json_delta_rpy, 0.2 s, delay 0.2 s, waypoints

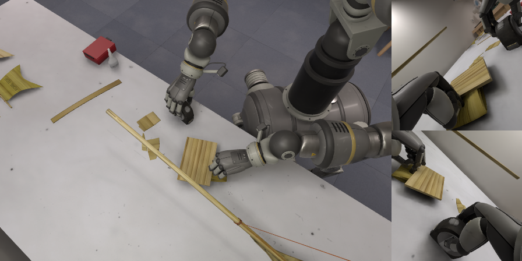R 544 117 794, 4 4 -100, 70 71 6, 26, tips 15 19 105, 17 58 105, 4 57 105, -10 56 103, -24 55 92. L 479 307 767, 41 1 -91, -91 -3 -41, 0, tips 18 -37 67, 16 -33 101, 5 -36 62, -8 -33 55, -18 -32 50. Camera 578 566 1466, -8 -48 -87, -99 14 1

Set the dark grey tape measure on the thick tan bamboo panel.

{"right": {"position": {"x": 1.1, "y": 0.7, "z": 12.1}, "grip": 0.15, "thumb": {"thumb_x": 0.0, "thumb_y": 31.5, "thumb_z": -12.3}, "index": {"index_x": -0.4, "index_y": -19.1, "index_z": -6.2}, "middle": {"middle_x": 0.0, "middle_y": -8.1, "middle_z": -2.9}, "ring": {"ring_x": 0.5, "ring_y": -4.4, "ring_z": -1.1}, "little": {"little_x": 1.0, "little_y": -1.9, "little_z": -0.6}}, "left": {"position": {"x": -1.1, "y": 0.3, "z": -5.2}, "rotation": {"roll": 0.4, "pitch": 0.4, "yaw": 0.1}, "thumb": {"thumb_x": 0.2, "thumb_y": -0.3, "thumb_z": 0.4}, "index": {"index_x": 0.0, "index_y": 1.0, "index_z": 0.0}, "middle": {"middle_x": 0.0, "middle_y": -0.1, "middle_z": 0.0}, "ring": {"ring_x": 0.0, "ring_y": 0.0, "ring_z": -0.1}, "little": {"little_x": 0.1, "little_y": 0.0, "little_z": -0.1}}}
